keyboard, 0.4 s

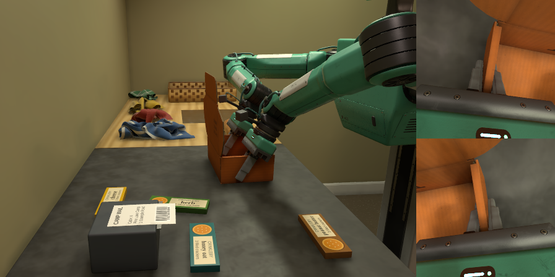R 54 358 1088, -50 86 -8, -16 0 99, 9. L 86 359 880, -50 86 -9, -17 0 98, 10. Base. Camera 382, 0 28 96, 100 0 0

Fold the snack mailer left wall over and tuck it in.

R> x9 L> f6 x2
